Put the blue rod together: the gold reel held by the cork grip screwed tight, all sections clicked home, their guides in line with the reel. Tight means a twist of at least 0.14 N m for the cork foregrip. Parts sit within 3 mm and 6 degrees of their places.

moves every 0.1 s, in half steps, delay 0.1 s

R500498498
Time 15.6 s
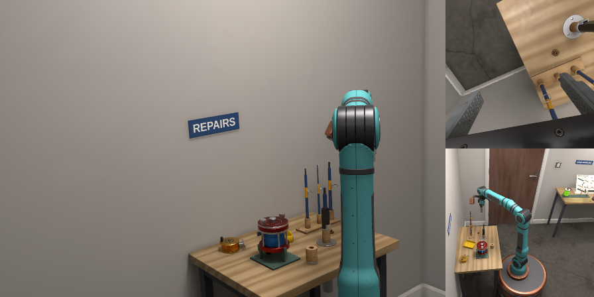C511 R626614689500600500408500461110

R498498499
R497498497
R495496497 B500498500
R493496496 B499497500
R491498496 B499496500
R489498497 B499496500
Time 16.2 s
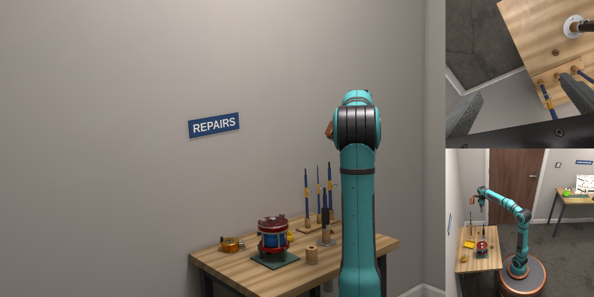C511 R626614689500600500408500461110

R486498495 B499495500
R486498495 B499495500
R484496494 B498494500
R480496495 B498493500
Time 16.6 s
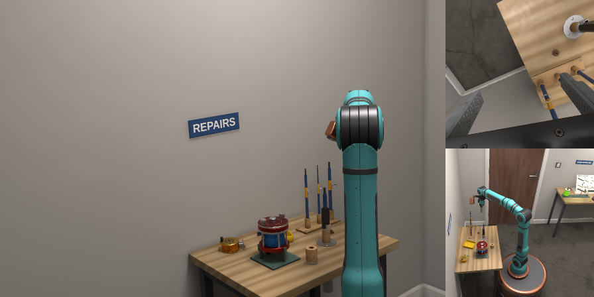C511 R626614689500600500408500461110

R480496495 B498492500
R478498495 B498491500
R476498494 B498490500
R474496494 B497490500
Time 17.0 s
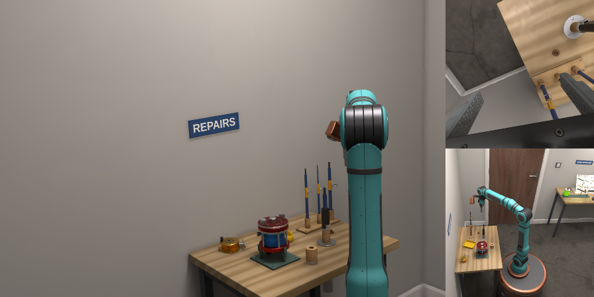C511 R626614689500600500408500461110

R471496493 B497489500
R469496493 B497489500
R469496493 B498488500
R467498494 B497488500
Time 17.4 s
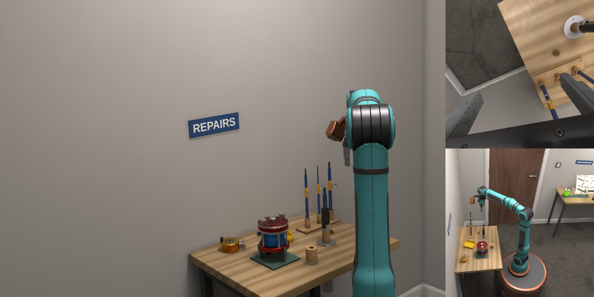C511 R626614689500600500408500461110

R465498492 B497487500
R465498492 B496486500
R463498493 B497485500
R461498493 B496485500
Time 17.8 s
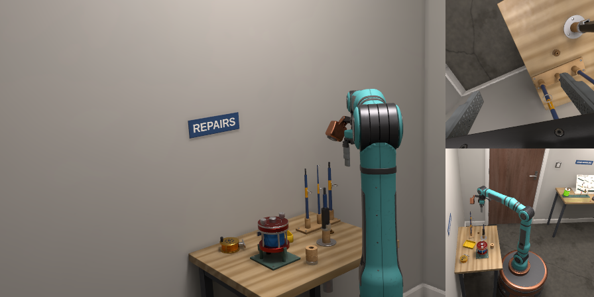C511 R626614689500600500408500461110

R459496492 B496485500
R458496490 B496484500
R458496490 B496483500
R459498492 B496483500
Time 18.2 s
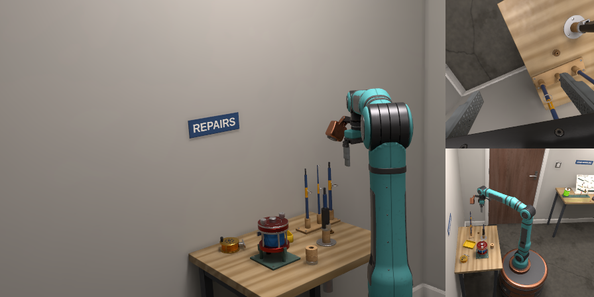C511 R627614689500600500408500461110

R457498492 B496483500
R454498491 B496483500
R454498491 B496483500
R454498491 B496483500
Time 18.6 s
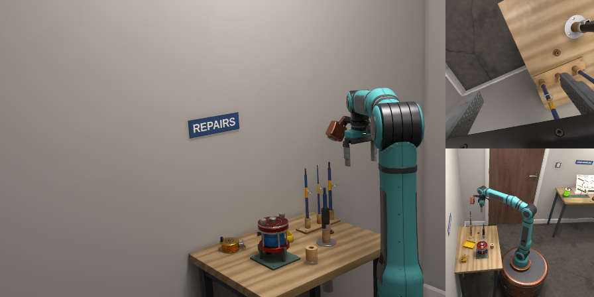C511 R627614689500600500408500461110

R452496491 B496482500
R452498491 B495482500
R452496491 B495481500
R452496489 B495482500
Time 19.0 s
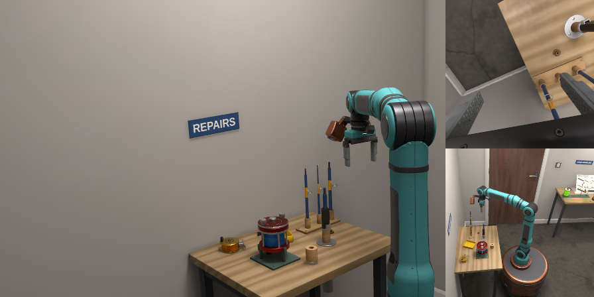C511 R627614689500600500408500461110

R452496491 B496481500
R452498491 B496482500
R454498491 B496481500
R452498491 B495482500
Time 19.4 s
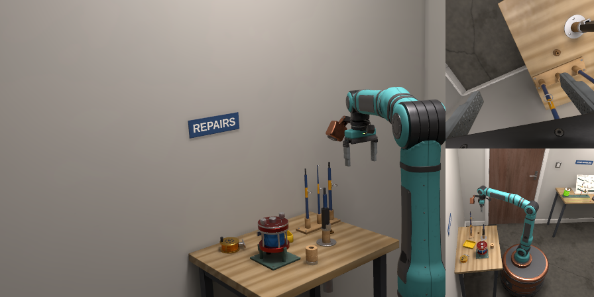C511 R627614689500600500408500461110

R454498489 B495482500
R452498491 B495482500
R452498491 B496482500
R454498491 B496482500
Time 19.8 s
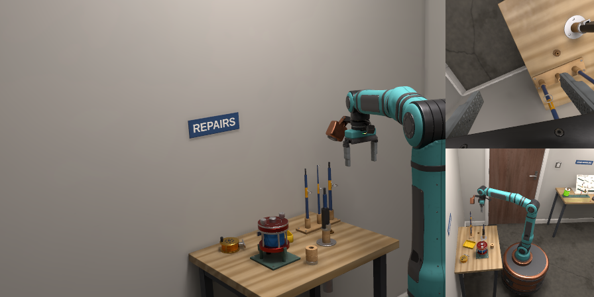C511 R627614689500600500408500461110

R454498491 B496482500
R456498490 B496483500
R457498492 B496483500
R457498492 B496483500
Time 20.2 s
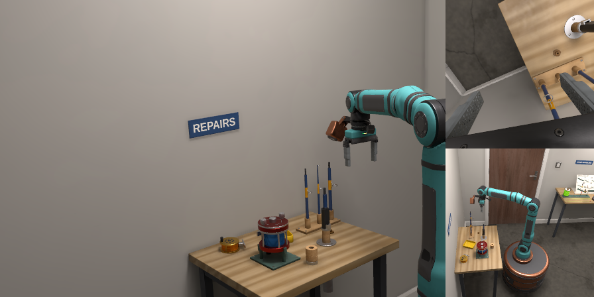C511 R627614689500600500408500461110

R459498492 B496483500
R459496492 B496484500
R461498491 B496485500
R461498491 B496485500
